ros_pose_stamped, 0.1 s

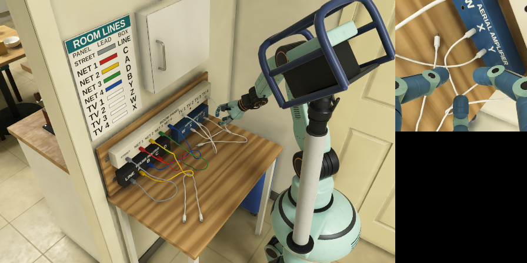R 496 -179 199, 67 10 -74, 44 -85 28, 30, tips 0 -23 147, 20 12 147, -20 11 146. Base. Camera -186 913 1200, 46 -61 -64, -80 -60 -1
pose: {position: {x: 0.4963, y: -0.1786, z: 0.1991}, orientation: {x: 0.893, y: 0.268, z: 0.358, w: 0.049}}
gripper: {position: 0.0299}
thumb: {thumb_x: 0.0000, thumb_y: -0.0231, thumb_z: 0.1469}
index: {index_x: 0.0195, index_y: 0.0116, index_z: 0.1465}
middle: {middle_x: -0.0200, middle_y: 0.0112, middle_z: 0.1463}
base: {forward: 0.0000, left: 0.0000, turn_left: 0.000}

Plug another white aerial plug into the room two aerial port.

pose: {position: {x: 0.4641, y: -0.1916, z: 0.1769}, orientation: {x: 0.913, y: 0.286, z: 0.292, w: 0.014}}
gripper: {position: 0.0298}
index: {index_x: 0.0195, index_y: 0.0117, index_z: 0.1465}
middle: {middle_x: -0.0201, middle_y: 0.0112, middle_z: 0.1463}
